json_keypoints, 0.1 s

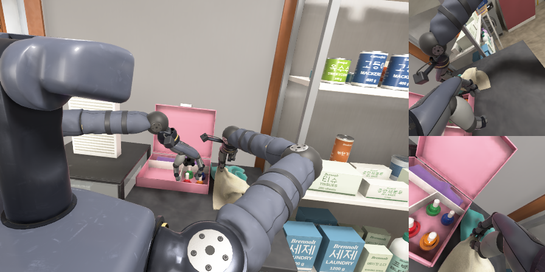R 706 -269 97, 5 0 -100, 100 0 5, 1, tips 17 38 124, 24 53 126, 7 54 125, -11 43 56, -22 41 51. L 514 -141 146, 1 -2 -100, -40 92 -2, 52, tips 15 -13 124, 24 -80 125, 7 -80 125, -10 -40 66, -21 -39 60. Base. Camera -184 -211 545, 94 3 -33, 7 -99 9
{"right": {"points": [700.3, -268.5, 217.0, 695.9, -268.9, 96.7, 716.5, -268.9, 97.7], "thumb": [16.7, 37.9, 123.9], "index": [24.2, 53.4, 125.8], "middle": [7.2, 53.8, 124.8], "ring": [-10.5, 43.1, 56.1], "little": [-22.1, 41.4, 50.6]}, "left": {"points": [513.2, -138.7, 265.5, 500.0, -108.4, 144.7, 528.8, -174.0, 146.3], "thumb": [14.9, -13.3, 124.1], "index": [23.8, -79.9, 125.4], "middle": [6.6, -80.2, 124.9], "ring": [-9.9, -40.0, 65.8], "little": [-21.0, -39.1, 59.8]}, "base": [0.0, 0.0, 0.000]}

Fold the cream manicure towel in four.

{"right": {"points": [700.5, -268.5, 216.9, 696.4, -268.9, 96.5, 716.3, -268.9, 97.5], "thumb": [17.7, 62.2, 113.6], "index": [20.3, 39.1, 119.7], "middle": [5.7, 43.1, 119.3], "ring": [-10.7, 43.3, 56.1], "little": [-21.7, 41.7, 51.1]}, "left": {"points": [519.4, -176.8, 245.8, 508.3, -147.2, 124.6, 532.8, -214.5, 127.1], "thumb": [14.9, -13.4, 124.1], "index": [23.7, -79.9, 125.3], "middle": [6.6, -80.3, 124.9], "ring": [-10.0, -39.9, 65.7], "little": [-20.8, -39.1, 59.9]}, "base": [0.1, 0.0, 0.000]}
